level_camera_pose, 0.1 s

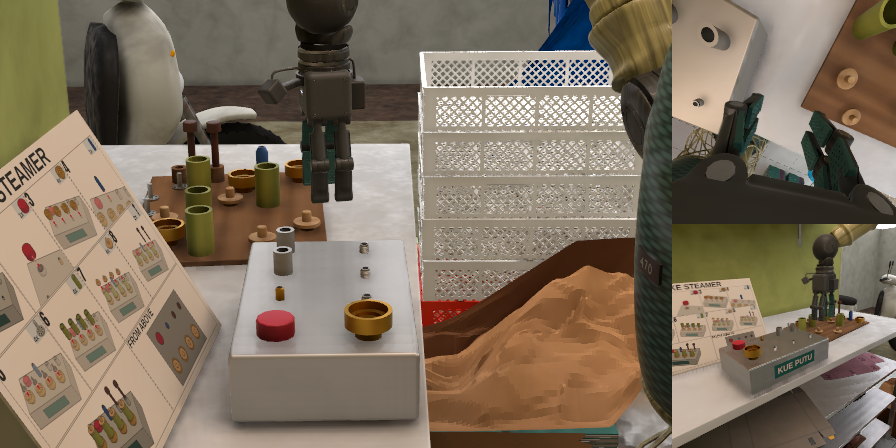R -20 451 1355, 0 100 -1, -17 1 99, 62. Camera 581, -1 35 94, 100 2 0
R495613589500600499483501599062

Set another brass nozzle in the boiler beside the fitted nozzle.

R493615605501600500479500598062
